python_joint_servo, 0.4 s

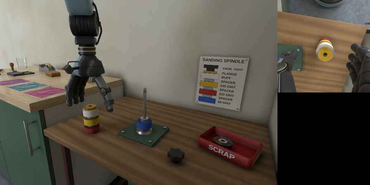R joints 12 43 34 114 -40 35 -59, 633 149 121, 0 0 -100, -31 95 0, 143, tips 0 -85 176, 30 82 178, 0 81 178, -30 82 179. Torso joints 532. Base. Camera 343 -402 335, 67 68 -28, 71 -70 0
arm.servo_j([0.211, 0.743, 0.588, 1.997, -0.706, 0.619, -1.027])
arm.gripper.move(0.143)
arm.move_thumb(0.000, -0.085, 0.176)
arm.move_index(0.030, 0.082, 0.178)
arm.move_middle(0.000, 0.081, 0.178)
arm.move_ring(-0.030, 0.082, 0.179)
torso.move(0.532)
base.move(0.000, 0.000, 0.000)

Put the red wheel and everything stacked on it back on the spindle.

arm.servo_j([0.135, 0.843, 0.488, 1.981, -0.786, 0.521, -0.961])
arm.gripper.move(0.115)
arm.move_thumb(0.000, -0.073, 0.176)
arm.move_index(0.030, 0.065, 0.178)
arm.move_middle(0.000, 0.064, 0.178)
arm.move_ring(-0.030, 0.065, 0.178)
